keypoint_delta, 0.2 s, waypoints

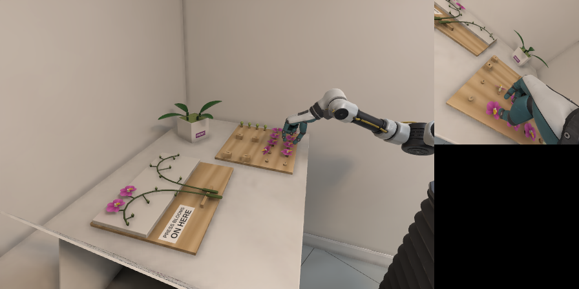R 307 440 895, -14 99 5, -93 -14 33, 13, tips 15 27 124, 15 67 126, 6 44 74, -9 40 66, -21 39 59. Base. Camera 1333, 1 46 89, 100 -2 0

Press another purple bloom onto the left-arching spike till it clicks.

R504518500503500499495499503t500499500i500500500m500499500r500500500l500500500 B500500500
